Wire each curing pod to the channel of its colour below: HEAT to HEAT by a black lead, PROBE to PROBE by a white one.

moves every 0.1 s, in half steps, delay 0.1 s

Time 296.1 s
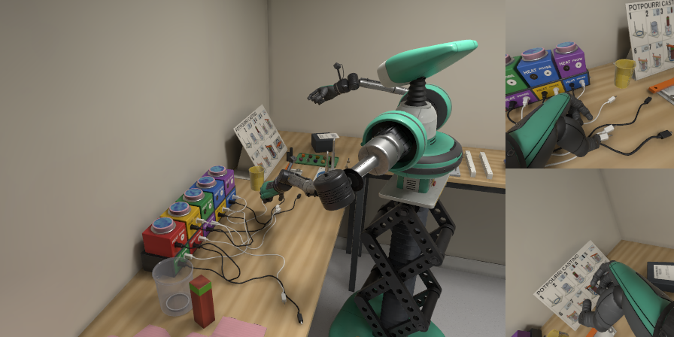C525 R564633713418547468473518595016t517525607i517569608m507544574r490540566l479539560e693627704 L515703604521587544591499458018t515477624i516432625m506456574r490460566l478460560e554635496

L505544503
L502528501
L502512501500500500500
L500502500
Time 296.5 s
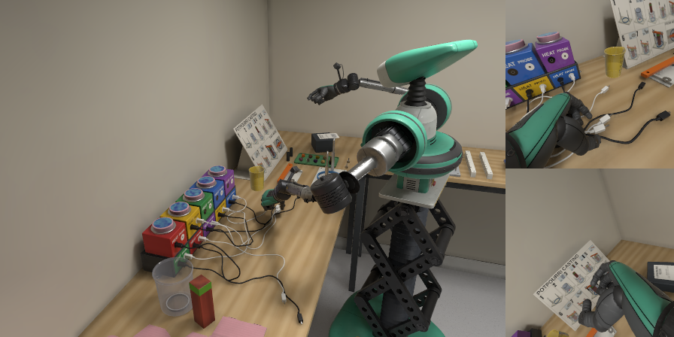C525 R564633713418547468473518595016t517525607i517569608m507544574r490540566l479539560e693627704 L517713605524588541586500449021t515478625i515428626m506456574r490460566l478460560e553639499

hold
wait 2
L502508501t500492500i500506500
L503516504
L502518505i500506500
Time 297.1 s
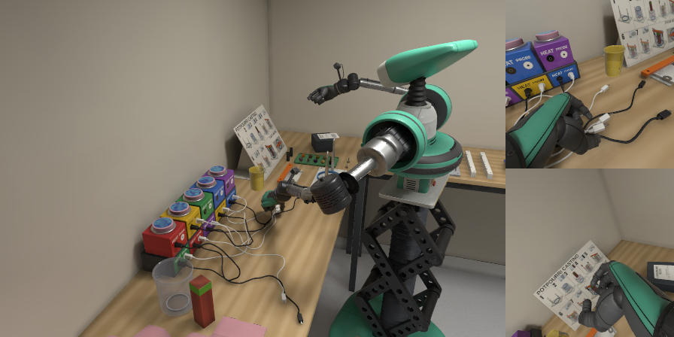C525 R564633713418547468473518595016t517525607i517569608m507544574r490540566l479539560e693627704 L517714605524588540586500449016t515474625i515431626m506456574r490460566l478460560e553639499

L502516505t500496499i500504499
L501514503t500499500i500502500
L500512500
L500510500t500501500
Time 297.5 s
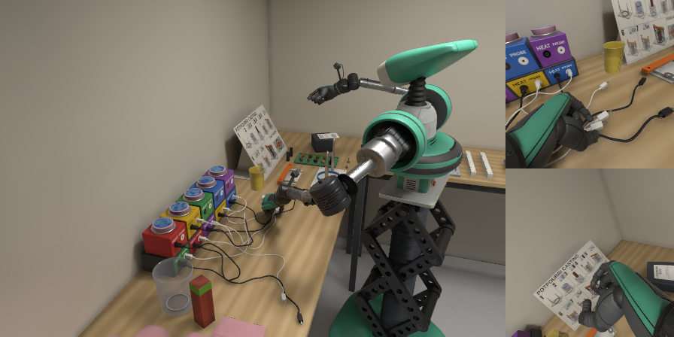C525 R564633713418547468473518595016t517525607i517569608m507544574r490540566l479539560e693627704 L517718606524588541586500449008t515469625i515436625m506456574r490460566l478460560e553642501

L503508499
L503508499
L502508501t499502500
Lt499499500i500504500
L502508501498500499500t499496500i500506500
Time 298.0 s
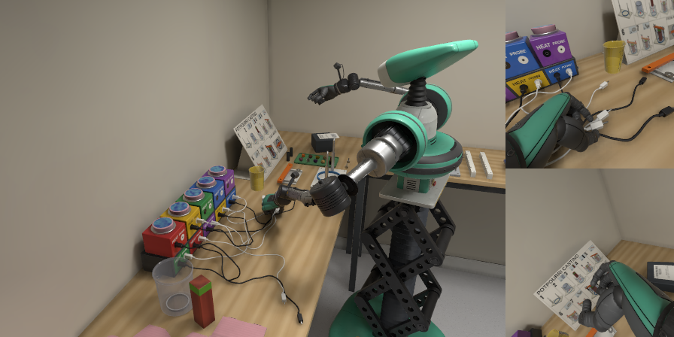C525 R564633713418547468473518595016t517525607i517569608m507544574r490540566l479539560e693627704 L517718606523588541586500449008t516469624i515436626m506456574r490460566l478460560e553642501

Lt499496500
Li501507499
Lt499500500i501507500
Li501507500
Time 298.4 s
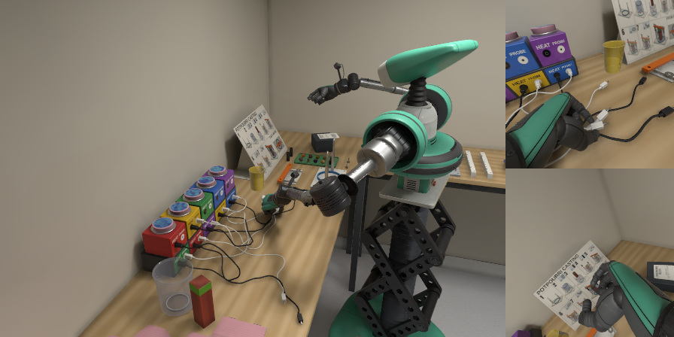C525 R564633713417547468473518595016t517525607i517569608m507544574r490540566l479539560e693627704 L517718606524588540586500449005t516468625i516440626m506456574r490460566l478460560e553642501

Li501508499
Lt499493498i501509497
Lt500483495i503517493m500500497r500500497l501500498
Lt502475491i505525488
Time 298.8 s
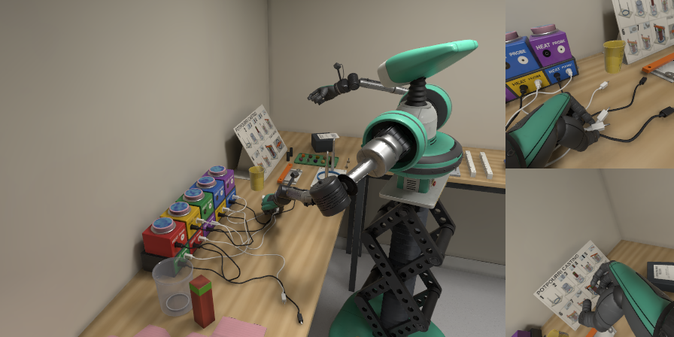C525 R564633713418547468473518595016t517525607i517569608m507544574r490540566l479539560e693627704 L517718606524588540586500449004t516469625i516445627m506456574r490460566l478460560e553642501

Lt502473490i505526487m500500497r500500497l501500497
Lm500500497r500500497
Li505525488m500500497r500500497l500500498
Lm500500497r500500497l500500498
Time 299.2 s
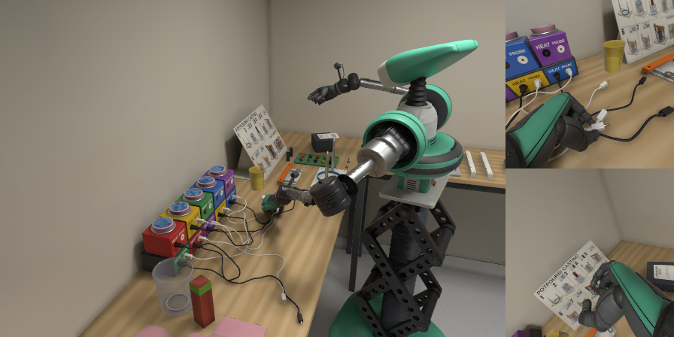C525 R564633713417547468473518595016t517525607i517569608m507544574r490540566l479539560e693627704 L517718606524588540586500449002t516468624i516446626m506456571r490460563l479460557e553642501

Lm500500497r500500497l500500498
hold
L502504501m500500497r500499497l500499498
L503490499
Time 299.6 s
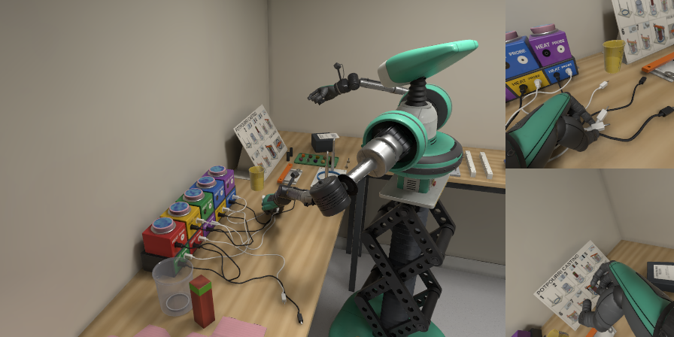C525 R564633713417547468473518595016t517525607i517569608m507544574r490540566l479539560e693627704 L517718606524588540586500449002t516468624i516446626m507456567r490460559l479460554e553642501

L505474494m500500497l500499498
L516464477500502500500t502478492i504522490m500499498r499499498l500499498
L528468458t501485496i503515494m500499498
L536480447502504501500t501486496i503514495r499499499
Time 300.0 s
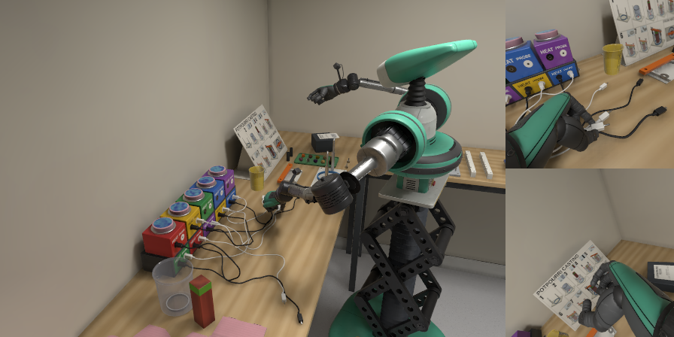C525 R564633714418547468473518595016t517525607i517569608m507544574r490540566l479539560e693627704 L520713603524589540586500449002t515468624i517446626m507455564r490459557l478459552e554639498

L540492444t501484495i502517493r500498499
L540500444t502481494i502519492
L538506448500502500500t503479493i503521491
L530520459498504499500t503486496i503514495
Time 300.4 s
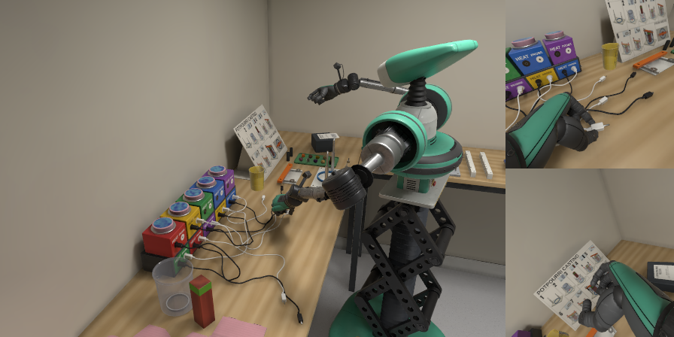C525 R564633713418547468473518595016t517525607i517569608m507544574r490540566l479539560e693627704 L528712591524588540585501448003t514468624i516446626m507455563r490457555l478458551e560630489

L521532472t503487496i503513495
L510532485501502498500i502513495
L505524496t502487497
L502514501
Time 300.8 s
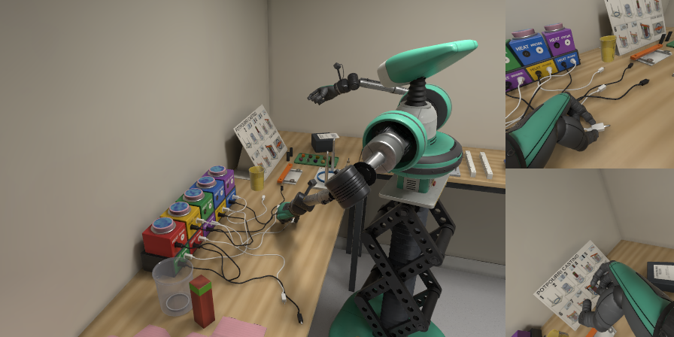C525 R564633713418547468473518595016t517525607i517569608m507544574r490540566l479539560e693627704 L532717586525588539584500446003t514468624i517445626m507455563r490457555l478458551e562627487

hold
Lt503484495i503515494
Lt503482494i503517493
Lt503479493i503520492
Lt503477492i503522490
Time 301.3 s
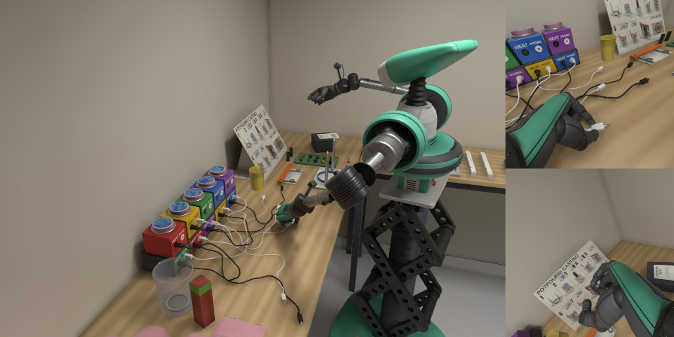C525 R564633713418547468473518595016t517525607i517569608m507544574r490540566l479539560e693627704 L532718586525588540584500446003t515468625i516446626m507455563r490457555l478458551e562628487

L500500500t504475491i504524489
hold
hold
hold
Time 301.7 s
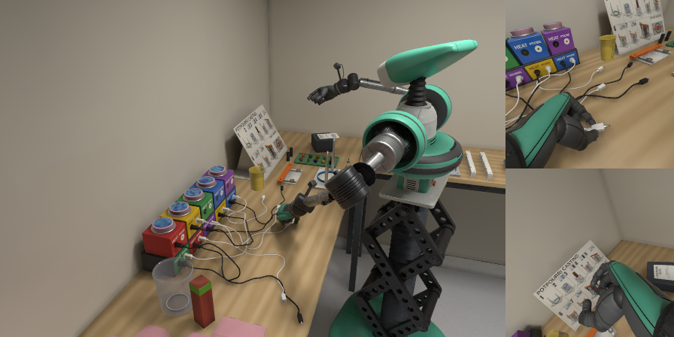C525 R564633713418547468473518595016t517525607i517569608m507544574r490540566l479539560e693627704 L532718586525588540584500446002t514468625i517446626m507455563r490457555l478458551e562628487

hold
L500500500
hold
hold
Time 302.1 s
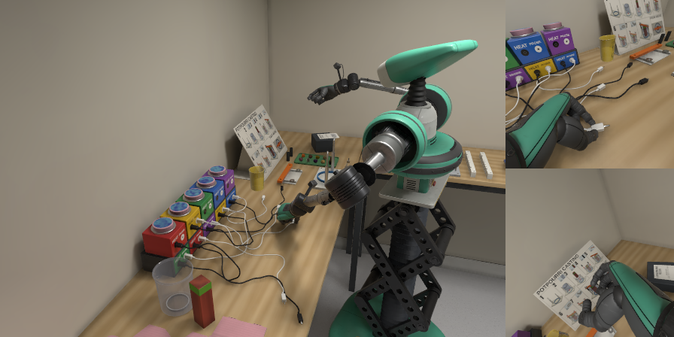C525 R564633713418547468473518595016t517525607i517569608m507544574r490540566l479539560e693627704 L532718586525588539584500446002t514468625i516446626m507455563r490457555l478458551e562628487

hold
Lt504481493i504518492
Lt501493498i501506498
Lt500501500i500499500
Lt500501500i500499500
Lt500502500i500499500
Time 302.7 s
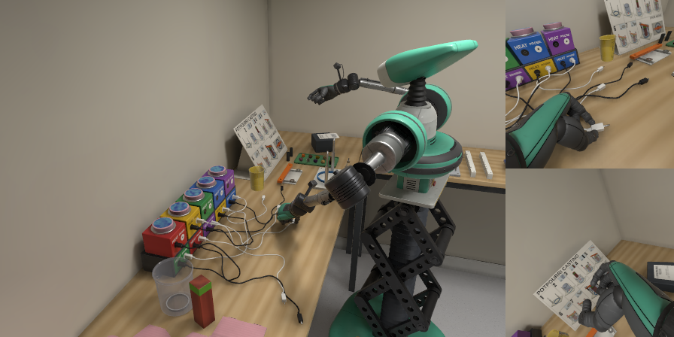C525 R564633713418547468473518595016t517525607i517569608m507544574r490540566l479539560e693627704 L532718586525588539584500446005t514469625i516444626m507455563r490457555l478458551e562628487

Lt500502500i500498500
Lt500505500i499493500m500500502r500501501l500501501
Lt501505500i499490499r500501502l500500503
Lt501502500i499493499m500501507r500501505l500501503
Lt501498500m500501504r500501504l501502506
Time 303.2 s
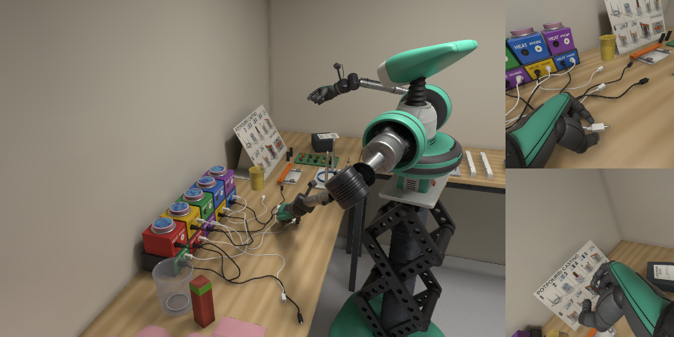C525 R564633713418547468473518595016t517525607i517569608m507544574r490540566l479539560e693627704 L532718586525588539584500446012t514474625i515438626m507455564r490458557l478459552e562628487

L500496500t501499500i500497500m500501507r500502506
L498480499t501504500i500493500m500500505r500501505l500500503
L496462498t500505500i500494500m500500505r500501505l500500502
L497446496r500500502
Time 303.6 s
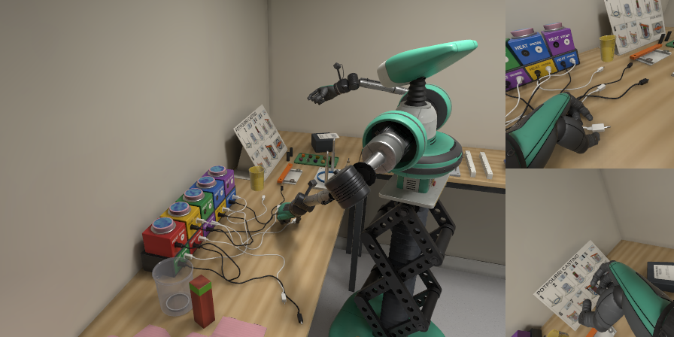C525 R564633713418547468473518595016t517525607i517569608m507544574r490540566l479539560e693627704 L532716586525588539584500446015t515474625i515432625m507457572r490460563l478461558e562627487

L496438494r500500501
L496444495l501500501
L499460497
L501480498
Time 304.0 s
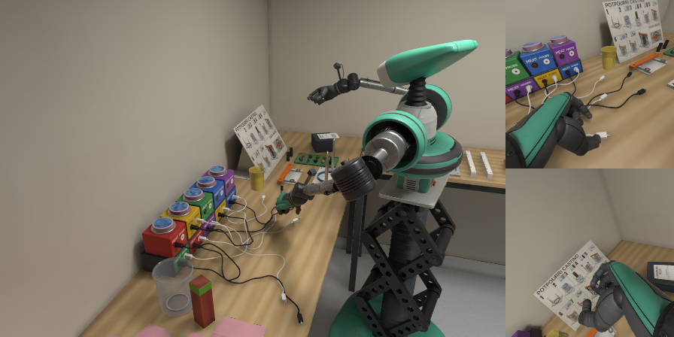C525 R564633713418547468473518595016t517525607i517569608m507544574r490540566l479539560e693627704 L531704585525588539584500446021t515478625i515428625m507456574r490460566l479461559e565619484

L500494500
hold
hold
L496480500500498500500
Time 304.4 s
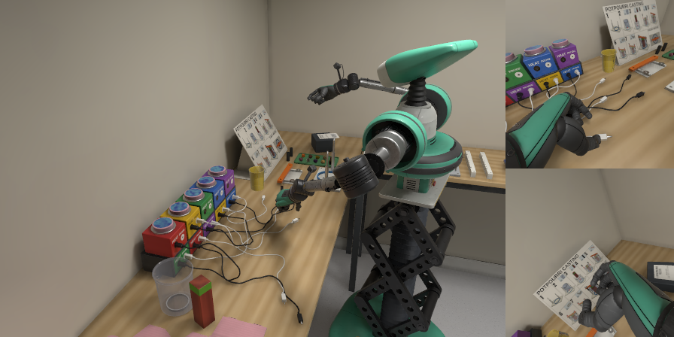C525 R564633713418547468473518595016t517525607i517569608m507544574r490540566l479539560e693627704 L531702585525588539584500446021t515478625i515428625m507456574r490460566l479461560e566618484

L493460501500494500500
L489456503504482497500
L486462506505470494500
L482468504506464492500
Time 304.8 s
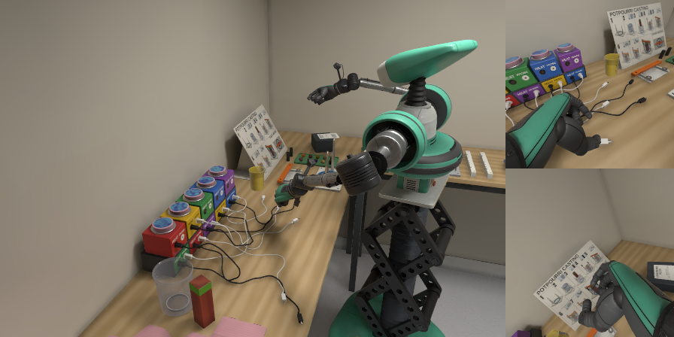C525 R564633713418547468473518595016t517525607i517569608m507544574r490540566l479539560e693627704 L530695585523588542587500451021t515478625i515428625m507456574r490460566l479461560e567615483

L479470505508464493500
L481472506507464495500
L480472508507462495500
L480472508506462492500
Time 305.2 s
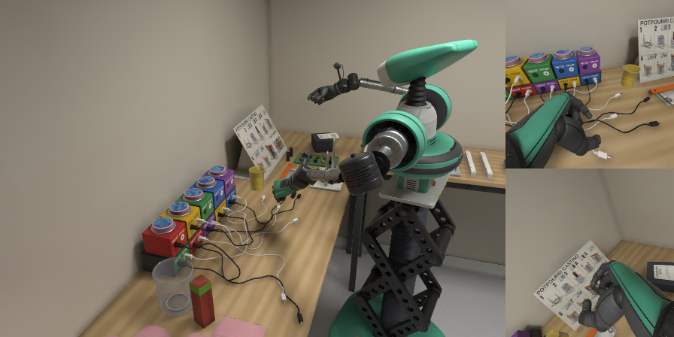C525 R564633713418547468473518595016t517525607i517569608m507544574r490540566l479539560e693627704 L525688587515584552597497476021t515478625i515428625m507456574r490460566l479461560e568615482

L478472507506464492500
L478474509508464493500
L478472509507462495500
L478474509505462494500
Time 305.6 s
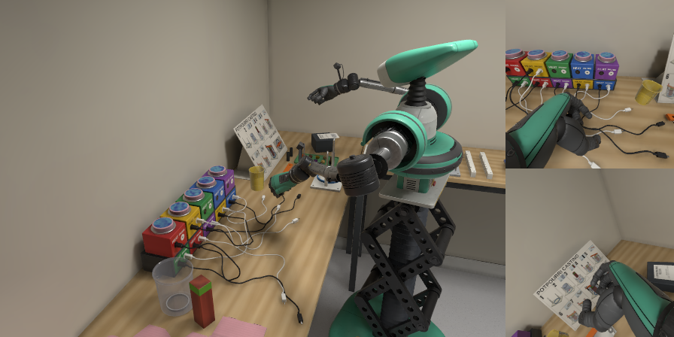C525 R564633713418547468473518595016t517525607i517569608m507544574r490540566l479539560e693627704 L520682588504580559600493503021t515478625i515428625m507456574r490460566l479461560e567617483

L478474509505464494500
L477474511508464493500
L478474509508464493500
L477470511505468494500
